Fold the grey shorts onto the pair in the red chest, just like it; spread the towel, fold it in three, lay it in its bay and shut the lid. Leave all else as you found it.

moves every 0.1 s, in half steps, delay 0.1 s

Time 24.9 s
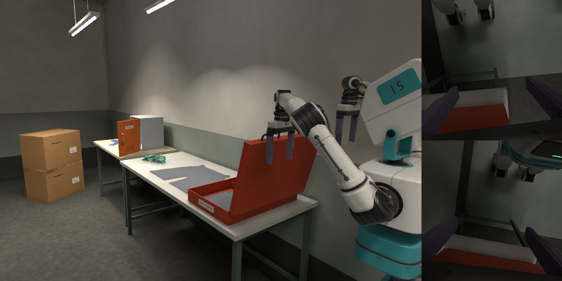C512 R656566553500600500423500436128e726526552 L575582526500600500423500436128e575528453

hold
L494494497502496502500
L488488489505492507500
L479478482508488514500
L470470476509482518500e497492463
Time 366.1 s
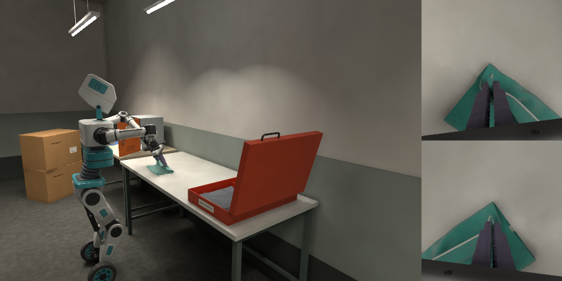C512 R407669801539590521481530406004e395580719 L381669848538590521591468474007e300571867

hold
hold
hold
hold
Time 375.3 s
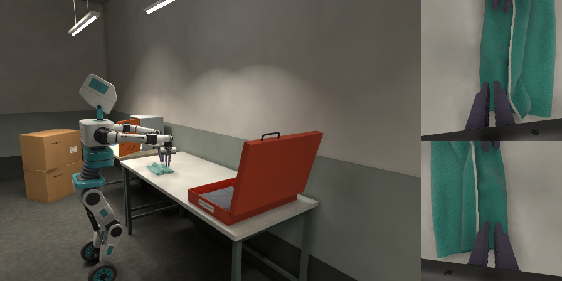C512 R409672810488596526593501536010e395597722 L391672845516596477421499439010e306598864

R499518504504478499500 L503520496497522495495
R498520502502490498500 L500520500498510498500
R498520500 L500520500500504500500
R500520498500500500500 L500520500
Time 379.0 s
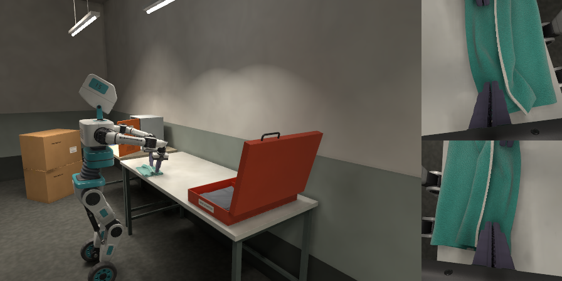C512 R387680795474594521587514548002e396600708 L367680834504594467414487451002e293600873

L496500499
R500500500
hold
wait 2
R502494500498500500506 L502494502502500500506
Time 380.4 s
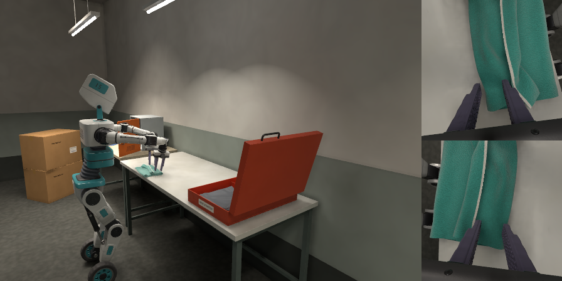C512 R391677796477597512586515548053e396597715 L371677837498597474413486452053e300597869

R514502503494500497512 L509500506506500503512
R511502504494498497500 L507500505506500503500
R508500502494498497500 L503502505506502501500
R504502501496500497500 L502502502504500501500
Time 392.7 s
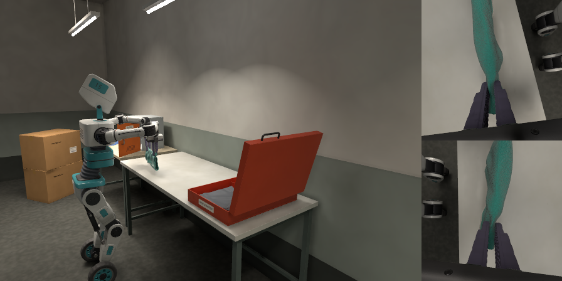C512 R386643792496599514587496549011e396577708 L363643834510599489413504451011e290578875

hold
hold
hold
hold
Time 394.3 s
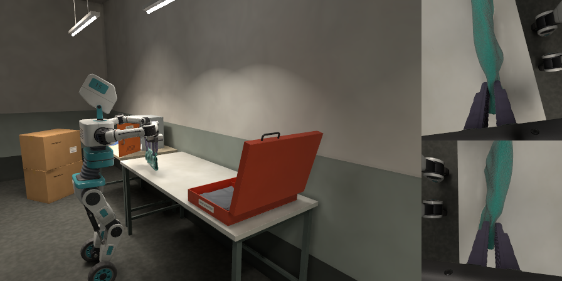C512 R386643792496599514587497549011e396577708 L363643834510599489413503451011e290578875

hold
hold
hold
R514494501500498498500 L511492498500498498500
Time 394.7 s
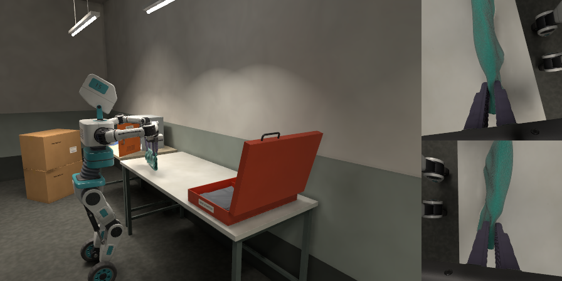C512 R386643792496599514587497549011e396577708 L363643834510599489413503451011e290578875

R528486501503496496500 L523486496501496496500
R543478500503494494500 L534480494502496492500
R553474500502492492500 L542474492500494490500
R555472500502492492500 L545470490500492492500
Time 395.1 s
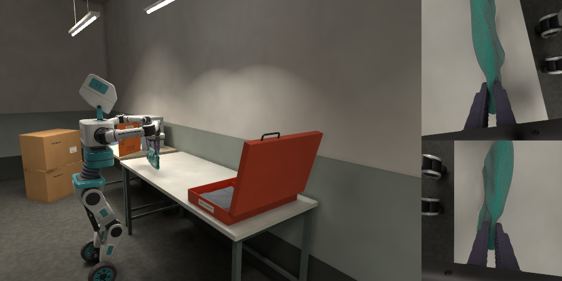C512 R394640792498599515585494552011e396576707 L369640833514599490414507449010e293576873

R555472500503492493500 L546472493500492492500
R557472499503492493500 L546472493500492490500
R557472501502492492500 L544472492500492490500
R555474500502492492500 L544472492500492490500
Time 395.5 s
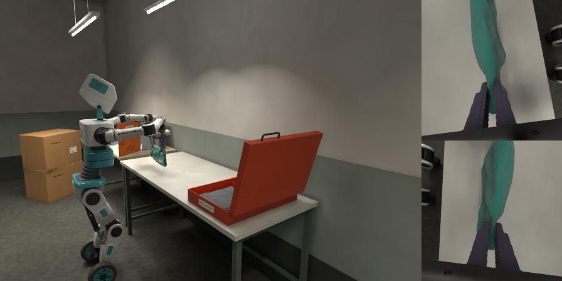C512 R406633792502599517582489557011e396575707 L379634831521597490418512444010e298574869

R555474500502492492500e497488504 L545472490500492492500
R557472501503492493500e497486506 L545472490500492492500
R557472501503492493500e498488510 L544472492500492490500
R555472500503492493500 L544472492500492490500
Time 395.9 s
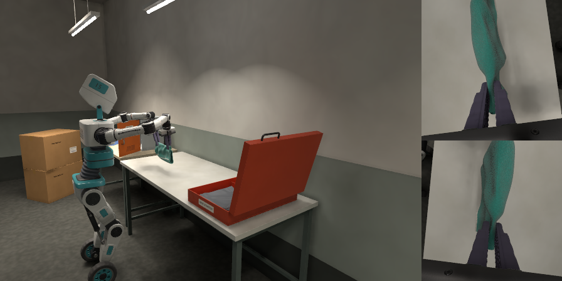C512 R419627792506598519577484561011e395572708 L389628829527596492422516439010e303572864

R553474502502492492500 L542474492500492492500
R545480501502494492500 L536478495501494494500
R531484500501496494500 L525484497501496494500
R514490501 L513492498
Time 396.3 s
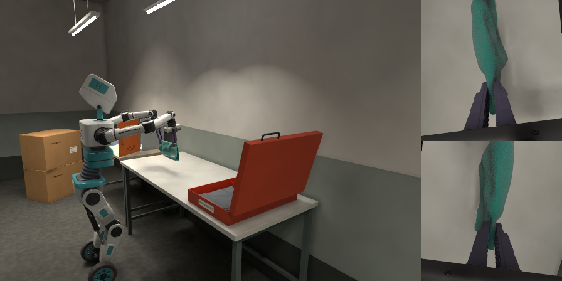C512 R429622792509597520573480565011e395571710 L398622827532594493426520436010e307570860

R504496501
hold
hold
hold
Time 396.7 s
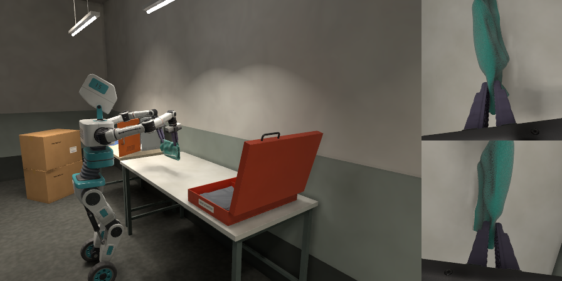C512 R430621792510597520573479565011e394571711 L399622827533594493427521435010e307570860

hold
hold
B500500499
B499500495
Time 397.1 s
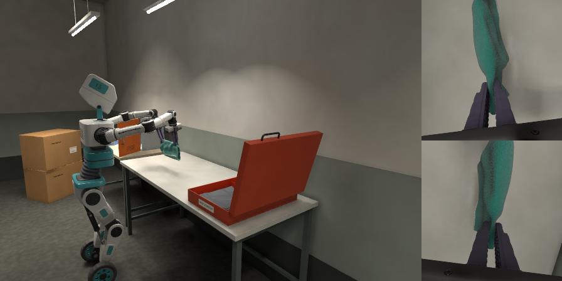C512 R430621792510597520573479565011e394571711 L399622827533594493427521435010e308570860

B498500488
B496500481
B494500475
R500500498 L500498498 B492500469
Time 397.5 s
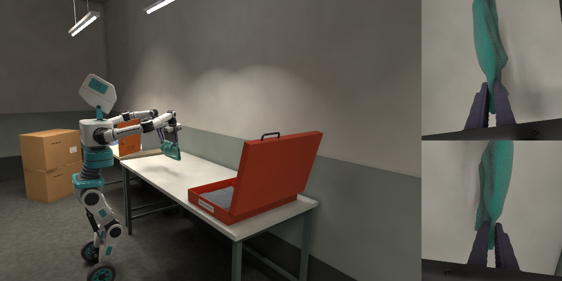C512 R431622785511597520576479562011e391571703 L401622821533594492424521438010e312570857

B490500462
R501500496 B489501457
B488501451
L500500498 B487501446
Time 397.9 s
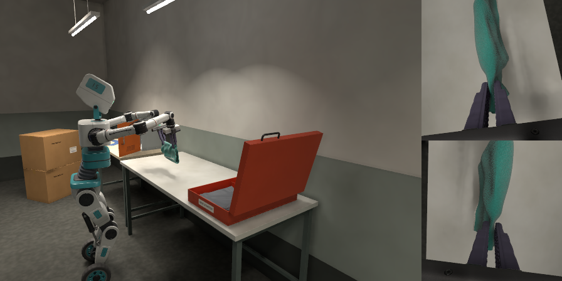C512 R430622763513597519583479552011e379571686 L405622803532594488417521448010e322570849

B486501441
R500500498500502500500 B485501437
B484501433
B483501430
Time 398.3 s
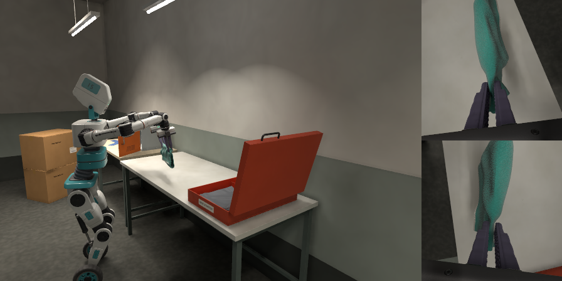C512 R424622730517597516591479536011e359571664 L407622775529594482409521464010e334570835

B482501426
L498498498 B482501423
B481501421
L500500500500502500500 B481501420
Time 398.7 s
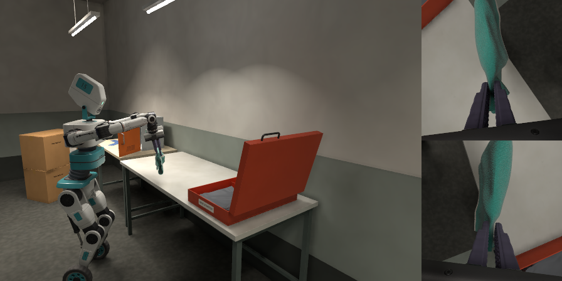C512 R408622693520597511597479513011e329571643 L402622739524594476403521487010e346570814

R498498500 B480502419
B480502418
B480502418
B481501419
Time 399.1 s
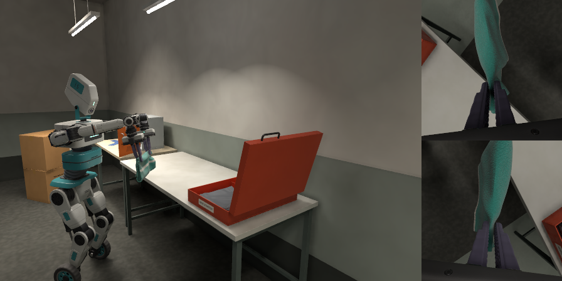C512 R381622657522597506597479488011e292571629 L387622704517594471403521512010e352570791

B481501419
B481501421
B481502423
L500498502 B482502426
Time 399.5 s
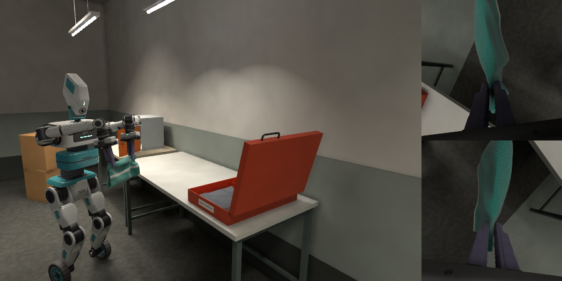C512 R347622630523597501591479465011e254571625 L365622674509594468409521536010e352570767

B483501428
R502500500 B484501432
B484501436
B485500440
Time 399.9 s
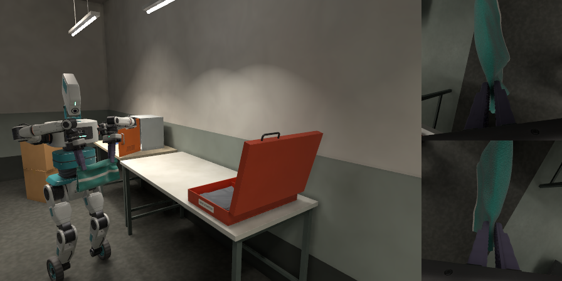C512 R313622614523597496581479446011e221571630 L339622653502594467419521555010e347570748

B487500445
L500500500 B488501450
R502500500 B489501456
B491500462
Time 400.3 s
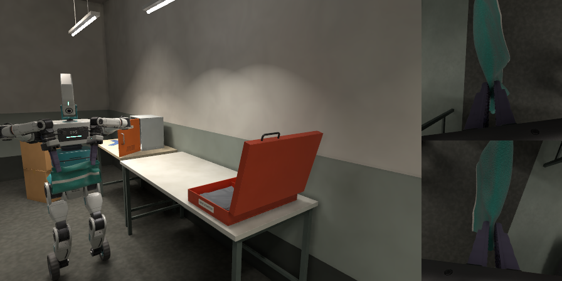C512 R285622607521597492571479433011e198571637 L317622642496594467429521568010e341570734

B493500467
L502500500 B494500473
R502502500 B495500480
B496500487
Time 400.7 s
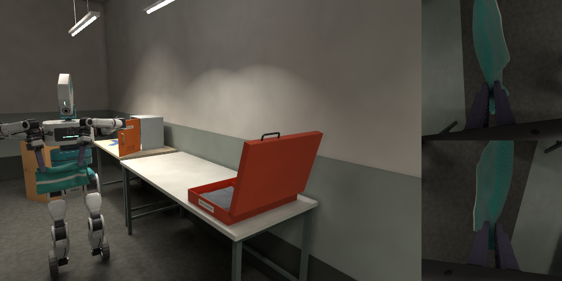C512 R268622605520597490564479426011e186571643 L304622636493594467436521574010e337570727

R504500501 L502500500 B498500493
B501500498
B506500500
B513500500
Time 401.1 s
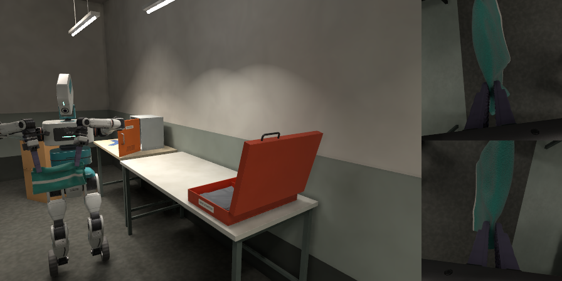C512 R266621605520597489563479425011e186571643 L302621636492594467437521575010e337570725

B520500500
B526500500
B532500500
B538500500
